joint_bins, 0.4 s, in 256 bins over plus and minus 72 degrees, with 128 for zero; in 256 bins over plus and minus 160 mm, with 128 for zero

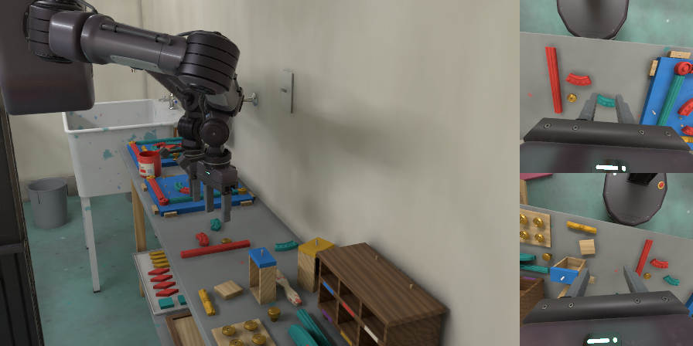R joints 81 42 -111 109 -67 -14 -41, 390 -162 188, -1 0 -100, -27 96 0, 63. L joints 64 35 -100 93 -65 -22 -35, 408 135 116, 0 -1 -100, 0 100 -1, 33. Torso joints 910. Base. Camera 58 -1298 719, 34 88 -34, 93 -36 0

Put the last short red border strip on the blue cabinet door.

125 144 124 127 137 125 110 145 122 95 128 95 130 129 129 77 128 128 128 128
